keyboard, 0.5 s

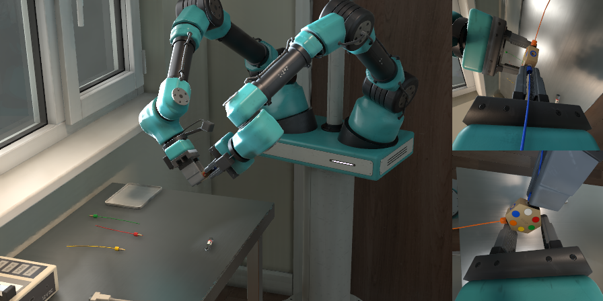R -87 714 1789, 53 77 -36, -18 -31 -93, 45. L -47 680 1759, -63 65 43, 62 75 -22, 8. Camera 1611, -1 34 94, 100 2 0

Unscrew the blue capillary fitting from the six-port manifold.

R> x10 L> d11 f7 w4 i36 q38 l25 x8
